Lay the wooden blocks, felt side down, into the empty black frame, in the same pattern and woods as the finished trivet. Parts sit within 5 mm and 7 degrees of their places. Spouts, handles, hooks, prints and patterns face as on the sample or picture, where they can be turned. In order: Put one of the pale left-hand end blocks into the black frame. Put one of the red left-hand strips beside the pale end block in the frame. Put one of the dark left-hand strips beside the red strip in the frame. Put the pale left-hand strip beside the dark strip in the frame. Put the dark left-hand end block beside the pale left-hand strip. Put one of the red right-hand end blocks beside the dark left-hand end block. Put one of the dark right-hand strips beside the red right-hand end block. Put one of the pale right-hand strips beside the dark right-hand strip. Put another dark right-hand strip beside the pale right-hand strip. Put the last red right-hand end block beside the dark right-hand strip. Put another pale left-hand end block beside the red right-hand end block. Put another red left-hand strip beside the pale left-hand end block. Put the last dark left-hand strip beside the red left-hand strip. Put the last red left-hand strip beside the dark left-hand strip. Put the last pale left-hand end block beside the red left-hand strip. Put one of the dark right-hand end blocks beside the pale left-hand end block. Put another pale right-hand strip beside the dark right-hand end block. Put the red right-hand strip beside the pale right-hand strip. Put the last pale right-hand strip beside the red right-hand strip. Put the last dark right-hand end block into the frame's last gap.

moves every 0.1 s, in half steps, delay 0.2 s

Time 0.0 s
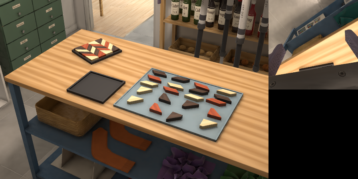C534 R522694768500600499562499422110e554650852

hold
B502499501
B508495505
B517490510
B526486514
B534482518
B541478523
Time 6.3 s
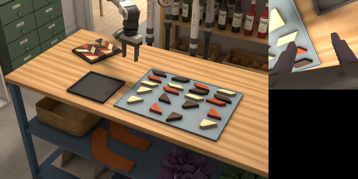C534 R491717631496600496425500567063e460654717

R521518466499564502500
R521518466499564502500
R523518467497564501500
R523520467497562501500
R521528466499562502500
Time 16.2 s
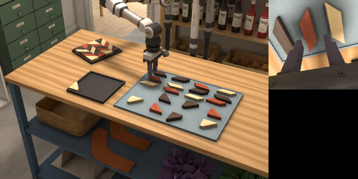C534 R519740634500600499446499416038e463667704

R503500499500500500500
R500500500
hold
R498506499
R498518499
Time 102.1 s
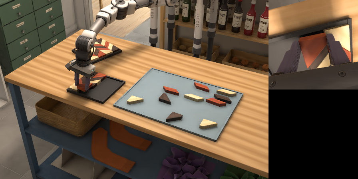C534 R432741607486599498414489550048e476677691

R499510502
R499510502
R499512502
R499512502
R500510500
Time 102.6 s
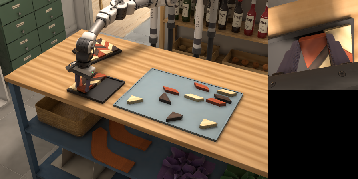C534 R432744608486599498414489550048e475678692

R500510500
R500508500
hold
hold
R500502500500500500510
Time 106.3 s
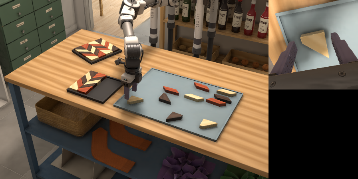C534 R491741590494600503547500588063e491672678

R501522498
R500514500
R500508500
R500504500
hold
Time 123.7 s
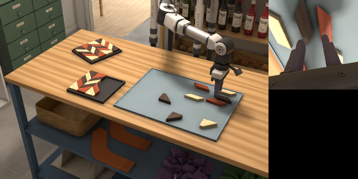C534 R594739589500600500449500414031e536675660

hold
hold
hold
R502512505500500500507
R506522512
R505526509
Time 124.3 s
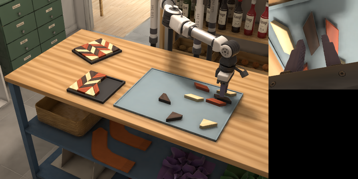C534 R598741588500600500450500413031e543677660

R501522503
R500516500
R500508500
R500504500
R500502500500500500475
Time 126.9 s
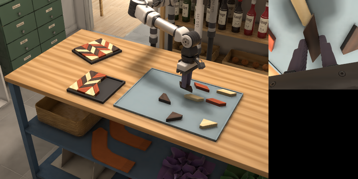C534 R553735599497600495430494428023e501668672

R373500523498520504500
R375500524498520504500
R375500524497520505500
R373500523497520505500
R374500521498520504500
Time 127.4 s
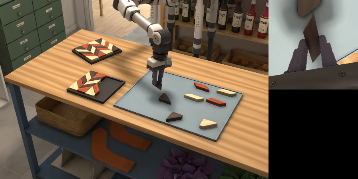C534 R519735606492599494419490443023e482665687

R374500521498520504500
R375500524497520505500
R375502524497520505500
R373506523497520505500
R376510522497520505500
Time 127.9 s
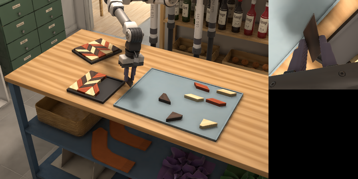C534 R485735613486599493410485459023e470663702

R389514522498518504500
R409518518500514504500
R439518511500510504500
R469512505
R488506501
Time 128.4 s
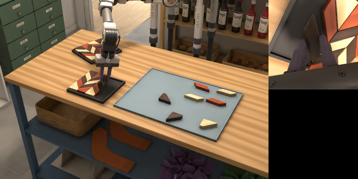C534 R456739619482598495405481474023e464665711

R497502501
hold
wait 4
R503500499
hold
hold
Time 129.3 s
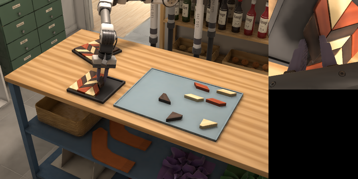C534 R454740620481598495405480475023e464666712

hold
R500502500
R497506501
R497510501
R498512499
R500510500
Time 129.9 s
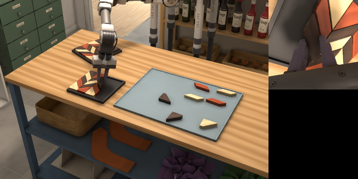C534 R454741620481598495405480475023e464667712

R500510500
R498510499
R496510498
R496510498
R498510499
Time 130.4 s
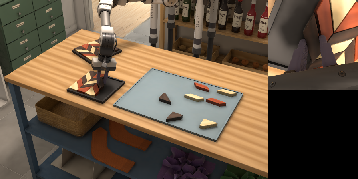C534 R454744620481598495405480475023e464668711

R498510499
R498508499
R499506502
hold
hold
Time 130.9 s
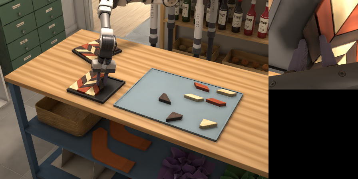C534 R453746619481598495405480475023e464670711

hold
R500504500500500500510
R500504500500500500508
hold
hold
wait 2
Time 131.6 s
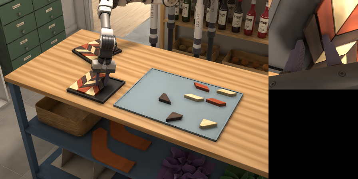C534 R453747620481598495405480475033e464670711

R500494500
R500484500
R504472500
R512462499501498498500
R537460498501494498507
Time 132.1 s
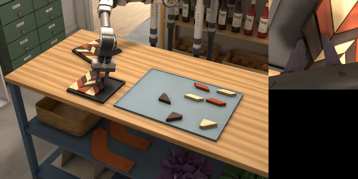C534 R453745620481598495405480475031e464669711

R570466498502488496500
R599478497502484496500
R620490496503480495500
R631500497503478495500
R633500496503478495500
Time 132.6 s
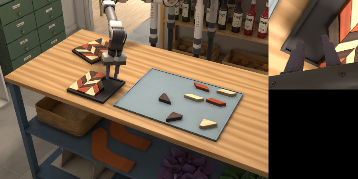C534 R470736619484599494408483466034e465664711

R635500496503478495500
R634500498503478493500
R632500497503478493500
R632500497503478493500
R632500497503478495500
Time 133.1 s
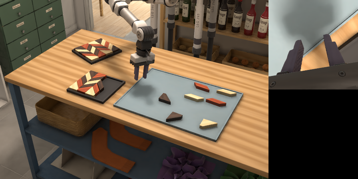C534 R506736617490599494416489447038e471662702

R632500497504478495500
R632500497504478495500
R633500496504478495500
R632504497504478495500
R632508497504478495500
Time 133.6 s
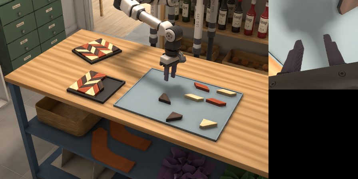C534 R542736616496600496428494431038e483664686

R623512498504480495500
R610516498503482495500
R582518500502488496500
R547514498501492498500
R521508499
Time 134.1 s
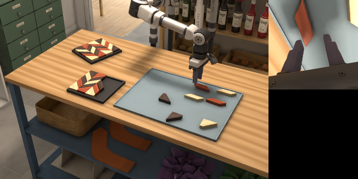C534 R574739614500600499442499419038e502668671

hold
hold
hold
hold
R498512499
R499524497
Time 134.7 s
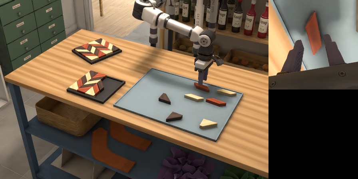C534 R578741614501600500444500417038e507669669

R499526497
R501520498
R500514500
R500510500
hold
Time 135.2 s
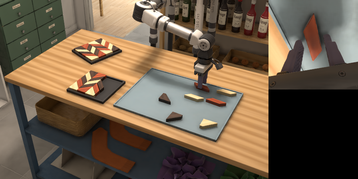C534 R578746614501600499444500417038e507672668

hold
R500500500500500500475
hold
hold
hold
hold
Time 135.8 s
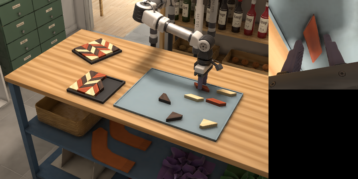C534 R578747614501600499444500417034e507672668

hold
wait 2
R500488500
R497476501
R490462502
R479454501500504500500
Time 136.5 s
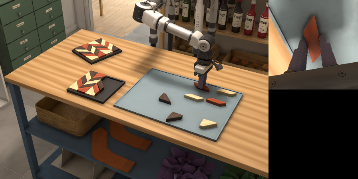C534 R578746614501600500444500417023e507672668

R452456503499508502500
R419468507496514503500
R394484509496518503500
R379496511496522503500
R372500512496522503500
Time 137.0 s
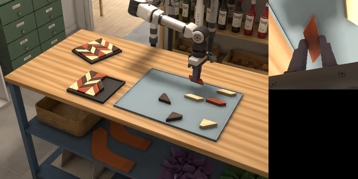C534 R568736615500600498439498421023e499666673

R372500512496522505500
R373500510497522505500e434496563
R375500511497522505500
R375500511497522505500
R372500512497522505500
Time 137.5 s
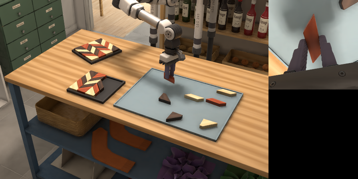C534 R534735618496600495425493435023e480663690

R372500512497522505500
R372500512497522505500
R372500512497522505500
R372500512497522505500
R372504512497522505500
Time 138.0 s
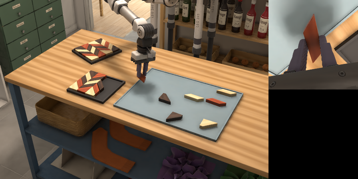C534 R500735622490599494413488452023e468662706

R377510511497522507500
R388516510497520505500
R407520508498516504500
R437518505498512504500
R467514504
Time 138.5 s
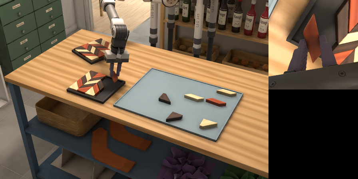C534 R467737626484599494406483470023e462663717

hold
hold
hold
hold
R500500500
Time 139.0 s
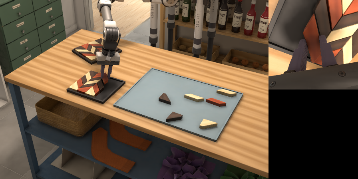C534 R458740627482598494405482475023e461665719

R500504500
R500508500
R500512500
R498512499
R498510499
R497510501
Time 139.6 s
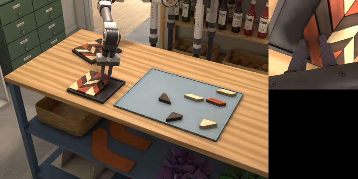C534 R458742627483598494405482475023e461665719

R497510501
R496510500
R498512499
R498512499
R498510499
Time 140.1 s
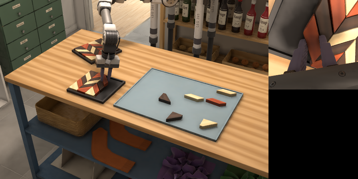C534 R458745627482598494405482475023e461667718

R498506499
R500504500
hold
hold
R500500500
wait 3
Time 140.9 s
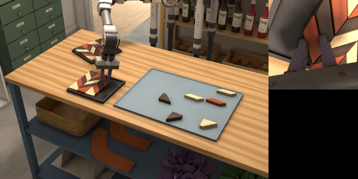C534 R457746627482598494405482475023e461668718

R500500500500500500510
R500500500500500500508
hold
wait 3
R500496500
R500486500
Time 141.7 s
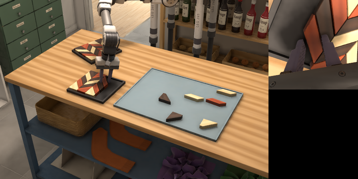C534 R457746627482598494405482475031e461668718

R504470497
R508456493500498500500
R520452481500492500533
R541458462502482496500
R563470444503474495500
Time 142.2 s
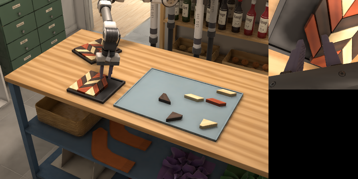C534 R459739626483598494405482474031e461665718

R581486428503468493500
R589496421503464493500
R590502419506462492500
R590500419506462492500
R592500420505462494500
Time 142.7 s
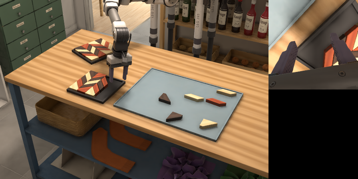C534 R477734608490599493415488449064e469665704

R590502419505464494500
R589506421505464494500
R586512424504464495500
R577516433504468495500
R559516446504476497500
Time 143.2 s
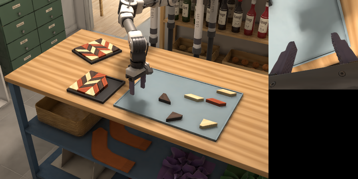C534 R501735587499600497437497422064e488671680

R535514468503484499500
R515510483
hold
R501502498
hold
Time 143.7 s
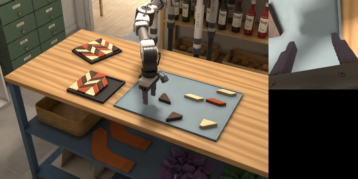C534 R512738576501600500450501413064e509677667

hold
hold
hold
R498500499
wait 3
B500502500
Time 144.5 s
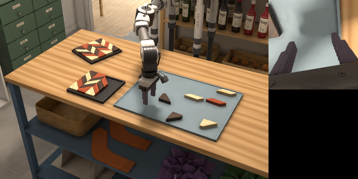C534 R512739576501600500450500413064e509677667

B500507500
R500500500 B500513500
B500518500
B500523499
B500528499
B500533499
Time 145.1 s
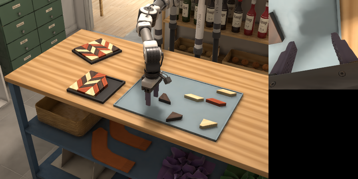C534 R516739574501600500450500413064e513677665

B500536499
B500539499
B500541499
B500542499
B500543499
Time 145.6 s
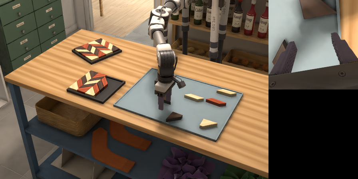C534 R531739565501600500450500414064e528677656

B499543499
B499542499
B500540499
B500537499
B500534499
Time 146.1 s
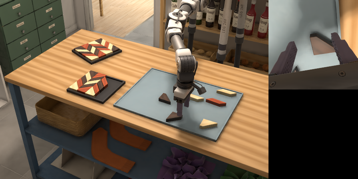C534 R550739554501600500449500414064e548677645

B500530500
B500526500
B500521500
B500515499
B500510499
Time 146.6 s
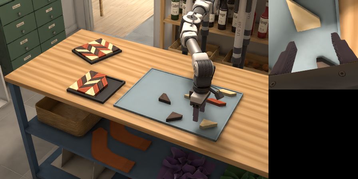C534 R565739545501600500449500414064e562677636

hold
hold
hold
hold
hold
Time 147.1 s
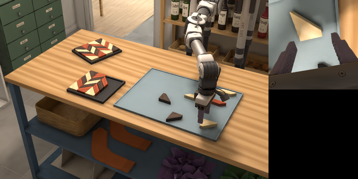C534 R568739543501600500449500414064e566677634

R504510502
R507520503
R507526503500498500500
R507526503
R505524503500498500500
